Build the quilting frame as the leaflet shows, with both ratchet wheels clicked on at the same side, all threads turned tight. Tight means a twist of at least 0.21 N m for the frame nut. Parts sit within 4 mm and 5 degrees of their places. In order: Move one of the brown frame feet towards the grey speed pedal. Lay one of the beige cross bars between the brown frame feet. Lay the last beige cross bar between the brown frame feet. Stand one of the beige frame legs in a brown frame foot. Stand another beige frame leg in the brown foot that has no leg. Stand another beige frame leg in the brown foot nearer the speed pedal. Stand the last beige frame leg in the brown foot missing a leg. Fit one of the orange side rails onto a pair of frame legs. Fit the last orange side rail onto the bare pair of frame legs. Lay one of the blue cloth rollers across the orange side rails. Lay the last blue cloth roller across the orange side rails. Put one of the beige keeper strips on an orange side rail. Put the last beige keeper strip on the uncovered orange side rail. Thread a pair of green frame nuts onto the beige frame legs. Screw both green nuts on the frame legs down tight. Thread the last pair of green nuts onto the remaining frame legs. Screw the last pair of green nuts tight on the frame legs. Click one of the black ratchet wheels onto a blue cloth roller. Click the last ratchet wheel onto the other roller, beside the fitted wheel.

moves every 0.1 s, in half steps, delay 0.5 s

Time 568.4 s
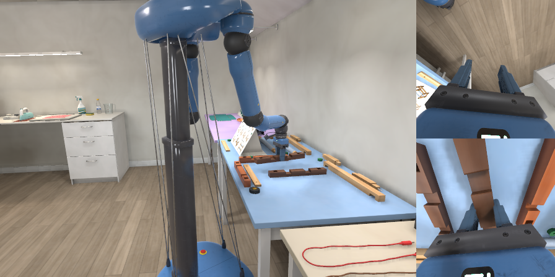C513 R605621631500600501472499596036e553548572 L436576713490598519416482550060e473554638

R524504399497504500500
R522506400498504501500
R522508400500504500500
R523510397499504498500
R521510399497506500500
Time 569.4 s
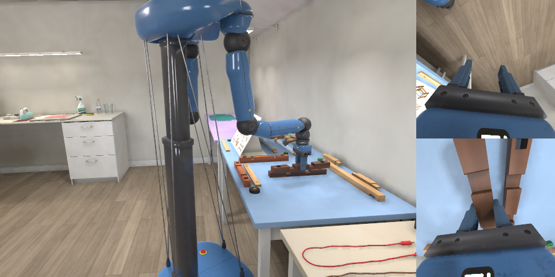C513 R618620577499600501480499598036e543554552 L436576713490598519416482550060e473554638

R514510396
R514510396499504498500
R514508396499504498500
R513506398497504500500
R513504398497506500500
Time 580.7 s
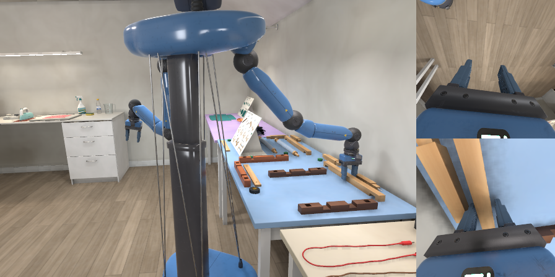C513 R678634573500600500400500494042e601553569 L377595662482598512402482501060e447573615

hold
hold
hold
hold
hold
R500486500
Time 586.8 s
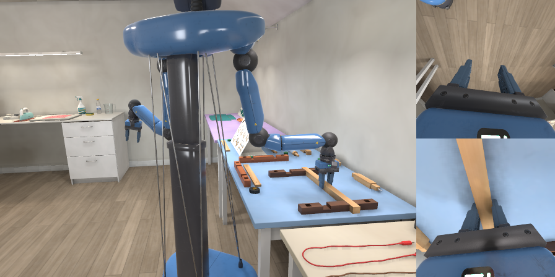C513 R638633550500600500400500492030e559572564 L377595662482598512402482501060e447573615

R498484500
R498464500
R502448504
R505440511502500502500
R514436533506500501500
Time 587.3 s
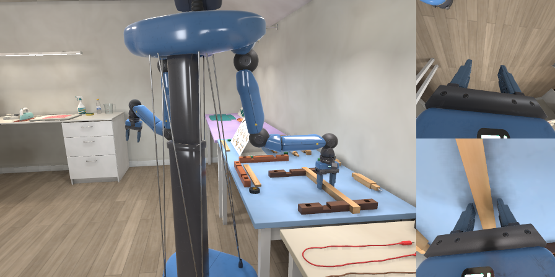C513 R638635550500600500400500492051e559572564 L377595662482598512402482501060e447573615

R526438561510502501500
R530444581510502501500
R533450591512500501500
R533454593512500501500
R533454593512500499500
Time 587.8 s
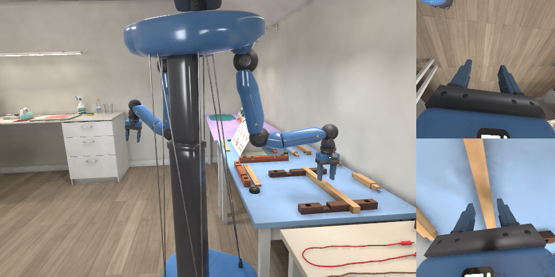C513 R639622552500600501400500492051e560572564 L377595662482598512402482501060e447573615

R532454595512500499500
R532454595512500501500
R531456593510500501500
R529454593510500501500
R528454595512502501500
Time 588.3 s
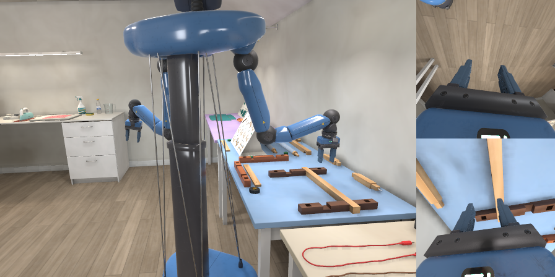C513 R647608575500599511400501493051e569570566 L377595662482598512402482501060e447573615

R528452595512502499500
R525450594510500499500
R523448592510500501500
R521446592510500501500
R521444592510500501500
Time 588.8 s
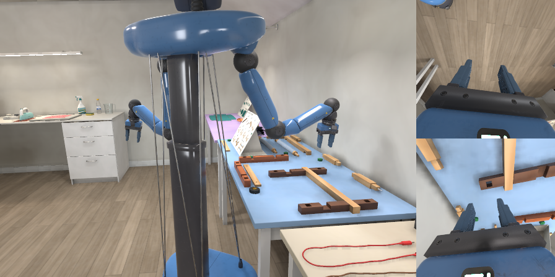C513 R656595602500598521400501493051e581565573 L377595662482598512402482501060e447573615

R519444590510500501500
R519444590510500503500
R519444590510502501500
R517442591512502501500
R515442591510500501500
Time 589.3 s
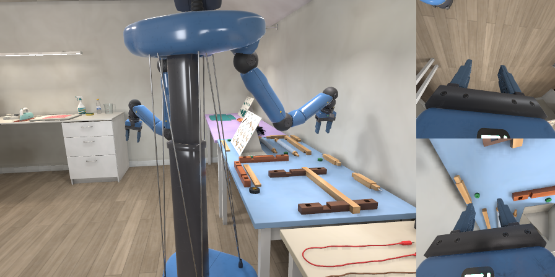C513 R663581628500595530400502494051e593557584 L377595662482598512402482501060e447573615

R515440591510500501500
R513440589510502501500
R513442587510502501500
R509450575510502501500
R507460558508502499500
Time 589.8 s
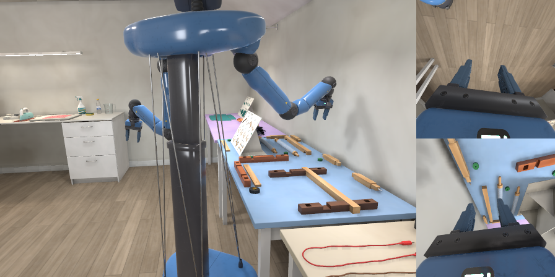C513 R668565653499592539400500495051e603545596 L377595662482598512402482501060e447573615

R504474534
R501488512502500500500
hold
hold
hold
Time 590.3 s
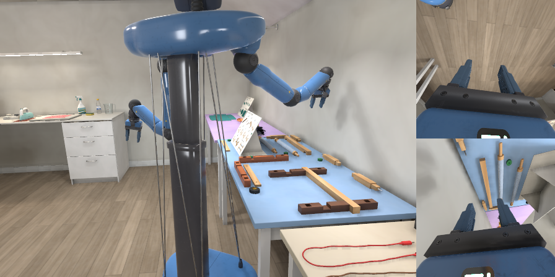C513 R671550677498588547400500496051e610529608 L377595662482598512402482501060e447573615

hold
R500502500
hold
hold
hold
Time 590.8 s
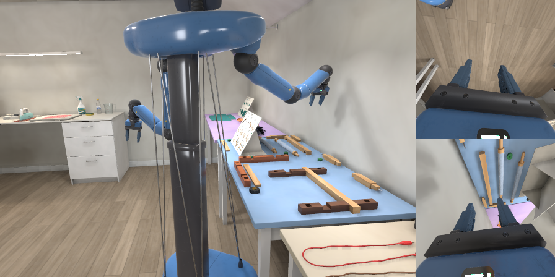C513 R671548679498588548400500496051e610526611 L377595662482598512402482501060e447573615

B501501500
B504503500
R500500500 B509505500
B515508500
B519511500
B523513499
B527515499
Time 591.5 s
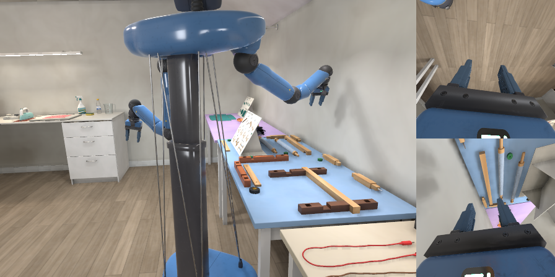C513 R671548680498588548400500496051e610526611 L377595662482598512402482501060e447573615

B530517500
B532518500
B533519499
B535521499
B536521500
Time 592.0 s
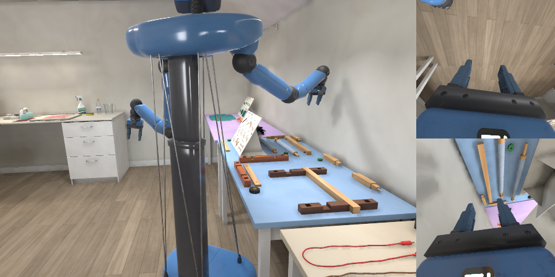C513 R671548691498588548400500497051e610526620 L377595673482598512402482501060e447573625

B537521500
B536520499
B535520499
B533519500
B530518500
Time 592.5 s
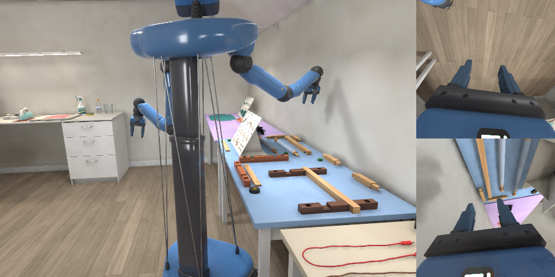C513 R670548712498588548400500497051e609526641 L376595695482598512402482501060e446573646

B527516499
B524514499
B520511500
B516509500
B511506500
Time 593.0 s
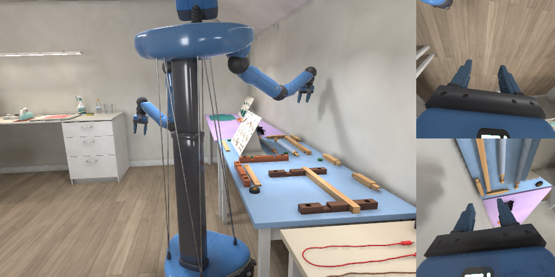C513 R669548734498588548400500497051e608526663 L375595718482598512402482501060e445573669

B507504500
hold
hold
hold
hold
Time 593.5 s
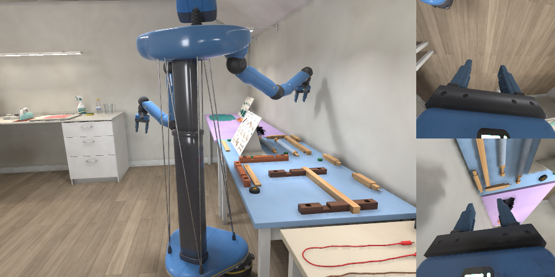C513 R669548747499588548400500497051e607526678 L374595731482598512402482501060e444573683

hold
hold
hold
R500506500e500506500 L500506500e500508500
R500516498e500518500 L500516498e500518500
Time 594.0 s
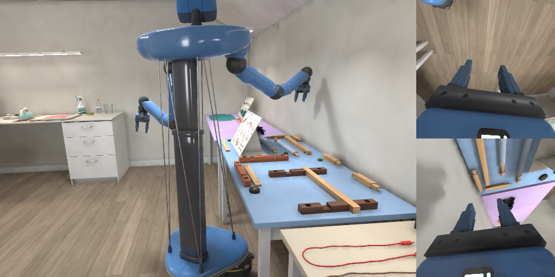C513 R669548748499588548400500497051e607526680 L374595732482598512402482501060e444573685

R500526498e500528500 L500528498e500528500
R500536500e500536500 L500536500e500536500
R500546500e500542500 L500544500e502540500
R500550500e498546498 L500550500e504540498
R500546500e498544498 L500548500e504540498
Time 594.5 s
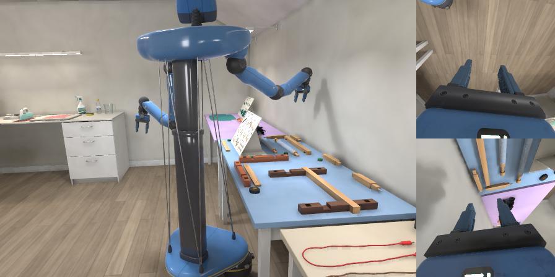C513 R669549748499588548400500497051e607526680 L374596732482598512402482501060e444574685

R500540500e500540500 L500540500e500540500
R500538500e500540500 L500538500e498540500
R500538500e500540500 L498540500e500540500
R500538500e500540500 L498538500e498540500
R500538500e500540500 L500538500e500540500
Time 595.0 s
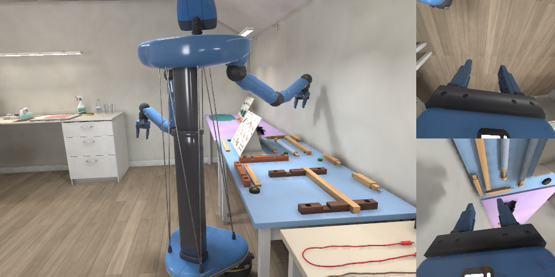C513 R669561748499588548400500497051e607537679 L374608732482598512402482501060e445583685

R500536498e500540500 L500536500e500540500
R500538498e500540500 L500538500e500540500
R500542500e500540500 L500540500e500540500
R500538500e500540500 L500538500e500540500
R498536500e500540500 L500538500e500540500
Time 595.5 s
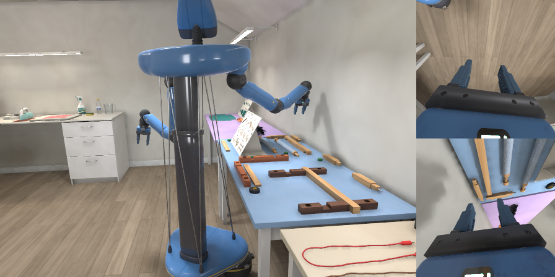C513 R669573748499588548400500497051e607548679 L374619732482598512402482501060e445595685

R500540500e500540500 L500540500e500540500
R500540500e500540500 L500540500e500540500
R500538500e500540500 L500538500e500540500
R500538500e500540500 L500538500e500540500
R500538500e500540500 L500538498e500540500
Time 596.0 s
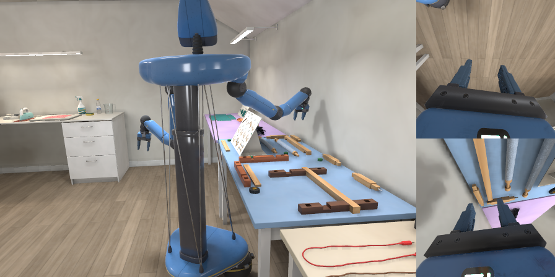C513 R669583748499588548400500497051e607559679 L374630732482598512402482501060e445606685

R500536500e500540500 L500536498e498540500
R500530498e502536502 L500530500e496540502
R500520498e502528502 L498520500e494532503
R500508500 L498510500
L500504500
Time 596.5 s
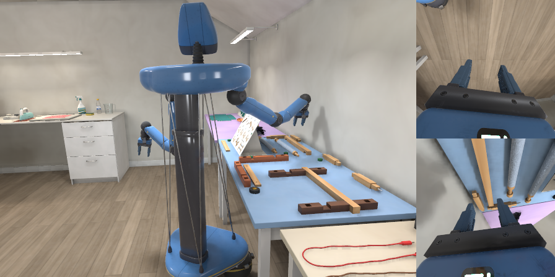C513 R669595748499588548400500497051e607570679 L374641732482598512402482501060e445617685

hold
hold
hold
R498524502
R496548502
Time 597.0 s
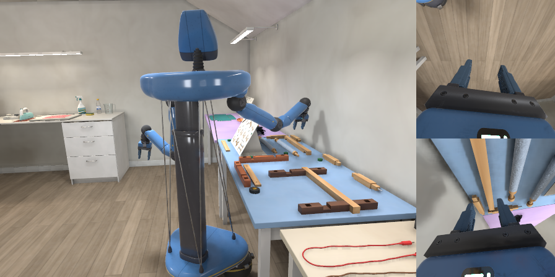C513 R669600748499588548400500497051e607578680 L374647732482598512402481501060e444626685

R494568503500498500500
R497576504
R498578502
R500570500
R500560500
R500550500
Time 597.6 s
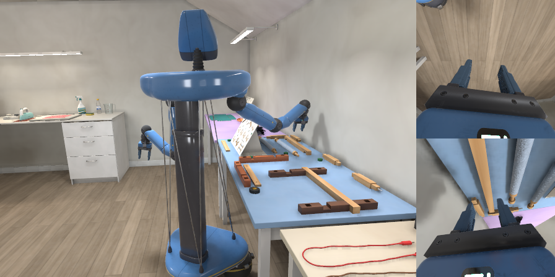C513 R668606749498588548400500497051e606580679 L374647732482598512402482501060e444626685

R498540500
R500530500
R500516500
hold
hold
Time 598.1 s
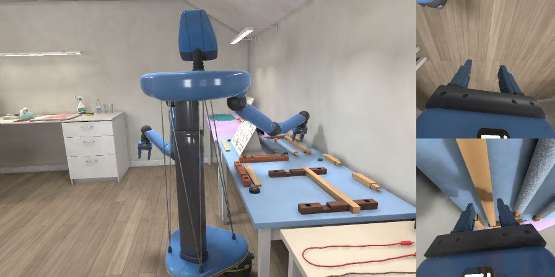C513 R668625749498588548400500496051e603586678 L374647732482598512402482501060e444626685

R500500498500500500460
R500500498500500500460
R500500500500500500460
hold
R500498500500500500460
R500500500500500500466
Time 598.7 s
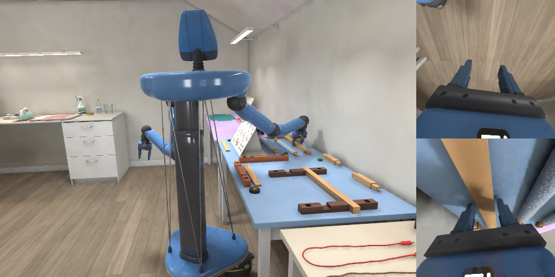C513 R668632749498588548400500496051e602587677 L374647732482598512402482501060e444626685

hold
hold
hold
hold
R500486500
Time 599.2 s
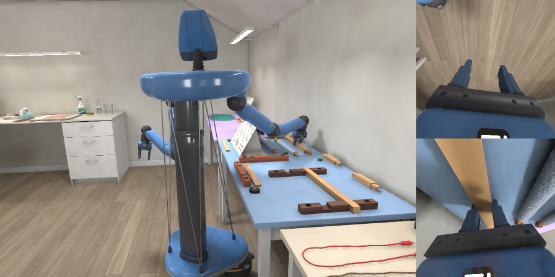C513 R668632749498588548400500496030e602587677 L374647732482598512402482501060e444626685

R500466500
R500442500
R496430501500498500500
R484432502500488500500
R468444504500478500500
R455456508502474500500
R449462509502472500500
R456470506500476500500
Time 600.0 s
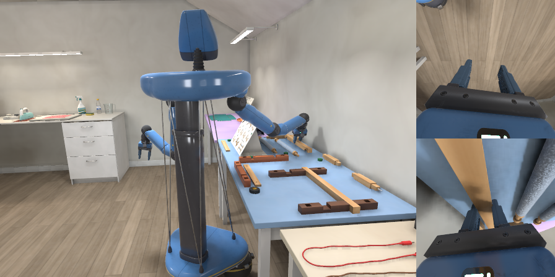C513 R668626749498588548400500496030e603586677 L374647732482598512402482501060e444626685

R468478504500482500500
R482488502
hold
hold
hold
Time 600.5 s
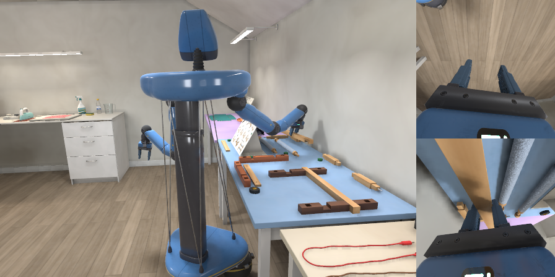C513 R659612751489588547403501477030e602585680 L374647732482598512402482501060e444626685

B499500500
B496499498
B490497494
B482495490
B474494487
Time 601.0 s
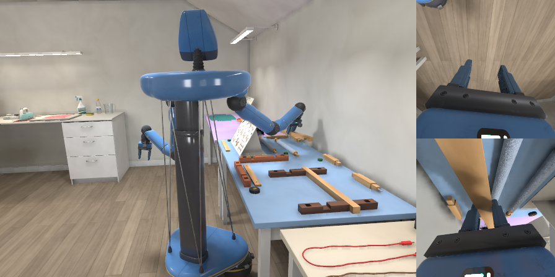C513 R654609751486588546405500469030e602585681 L374647732482598512402482501060e444626685

B467493483
B461491479
B455490476
R500496498 B450489473
B445488470
